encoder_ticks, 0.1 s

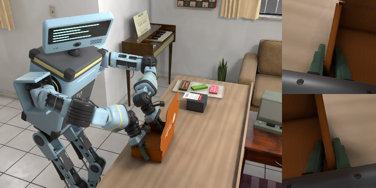R joints 121 25 -125 107 52 -65 92, 548 -145 26, 53 -12 -84, 4 -99 17, 19. L joints 105 23 -102 103 46 -84 88, 544 94 37, 53 15 -83, 4 -99 -15, 17. Torso joints 445. Base. Camera 942 -1133 935, -35 81 -47, 92 38 -2
3424,2337,631,3266,2639,1309,3099,19,3240,2308,886,3222,2577,1097,3049,17,445,0,0,2048

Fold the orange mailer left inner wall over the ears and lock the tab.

3410,2333,624,3244,2612,1325,3093,18,3220,2293,869,3188,2551,1108,3053,15,443,0,0,2048
